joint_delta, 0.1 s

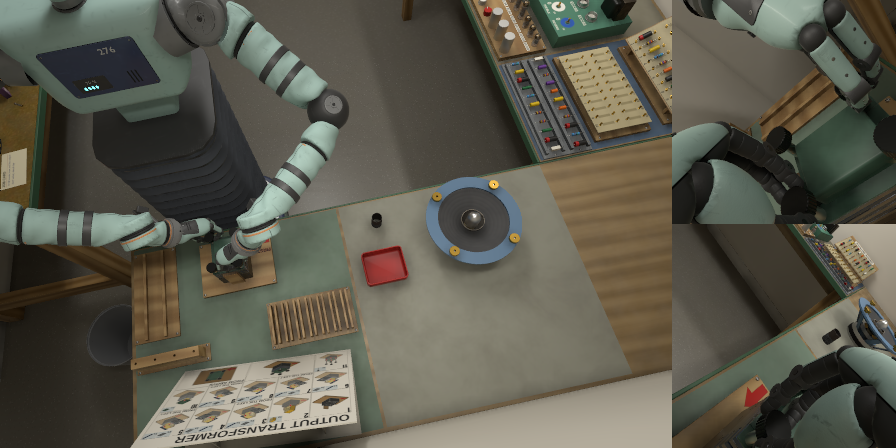R joints 84 23 -103 90 113 -29 -25, 350 87 134, 0 0 -100, -21 98 0, 14, tips 12 25 104, 22 50 105, 3 53 105. L joints 41 52 -52 97 102 -64 -22, 432 152 136, 0 0 -100, -21 98 0, 17, tips 14 -23 104, 20 -53 106, 5 -53 104. Torso joints 383. Base. Camera 780 392 1097, -38 1 -93, 20 98 -7

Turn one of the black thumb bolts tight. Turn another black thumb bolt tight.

R589479392541282645808486t505531486i495485493m501486493 L523479496450595431379485t501472488i498514494m499512495 B500500500
